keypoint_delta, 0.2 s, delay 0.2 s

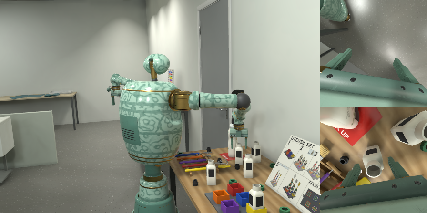R 483 588 1808, 0 100 0, 96 0 -29, 74. L -368 355 2356, 0 100 0, -65 0 76, 110. Base. Camera 1502, -1 16 99, 100 5 0

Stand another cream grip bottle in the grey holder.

R500535499538499491462499514 L500500500 B500500500
